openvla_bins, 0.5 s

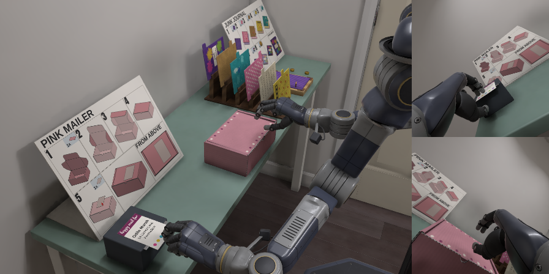R 179 -50 1286, -67 34 66, -58 -80 -17, 29, tips 14 25 124, 23 69 125, 6 69 125, -10 40 66, -21 40 59. L -69 247 955, -63 35 69, 58 80 13, 30, tips 15 -24 125, 23 -69 126, 6 -69 126, -9 -40 66, -22 -39 59. Base. Camera 815, -1 -83 -56

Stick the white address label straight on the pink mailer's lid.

128 127 127 128 128 128 79 128 128 128 128 128 128 128 128 128 128 128 128 128 128 128 123 129 131 129 128 129 79 128 128 128 128 128 128 128 128 128 128 128 128 128 128 128 128 128 128
